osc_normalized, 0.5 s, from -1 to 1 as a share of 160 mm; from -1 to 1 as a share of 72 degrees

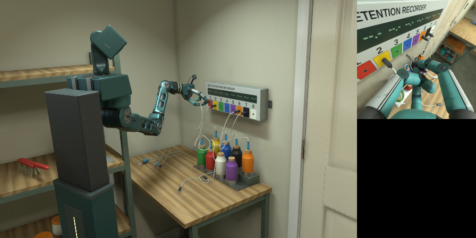R 687 -55 426, 21 -88 -44, -96 -10 -26, 18, tips 0 29 106, 10 6 151, -10 6 151. Base. Camera -727 -948 755, 77 59 -25, 60 -80 -5

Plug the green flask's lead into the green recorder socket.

[0.002, 0.000, -0.192, 0.000, 0.000, 0.000, 0.75, 0.000, 0.000, 0.000, 0.000, 0.000, 0.000, 0.000, 0.000, 0.000, 0.000, 0.000, 0.000]
